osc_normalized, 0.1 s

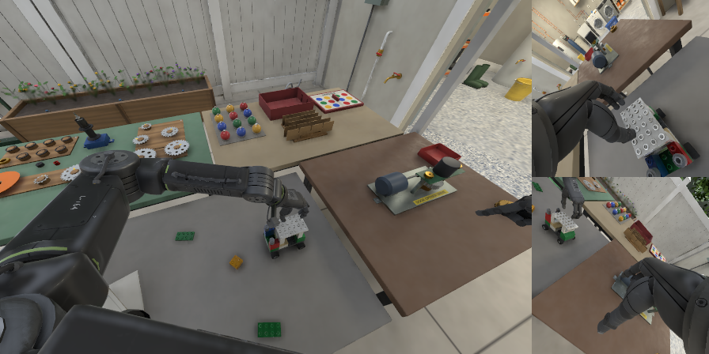R 374 -420 1090, -1 0 -100, 82 57 -1, 60, tips 13 -10 103, 13 87 105, 5 36 62, -8 34 55, -18 33 50. L 432 -17 927, 0 -1 -100, -49 87 -1, 44, tips 13 -11 105, 20 -68 105, 5 -68 105, -8 -34 56, -18 -33 50. Base. Head 10 48. Camera 133 11 1431, 66 12 -75, 17 -98 0

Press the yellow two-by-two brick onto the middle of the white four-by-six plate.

[0.000, 0.000, 0.000, 0.000, 0.000, 0.000, -0.49, 0.000, 0.000, 0.000, 0.000, 0.000, 0.000, 0.000, 0.000, 0.000, 0.000, 0.000, 0.000, 0.000, 0.000, 0.000, 0.000, 0.000, 0.000, 0.000, 0.000, 0.000, -0.10, 0.000, 0.000, 0.000, 0.000, 0.000, 0.000, 0.000, 0.000, 0.000, 0.000, 0.000, 0.000, 0.000, 0.000, 0.000, -0.100, -0.005, 0.047, 0.000, 0.000]
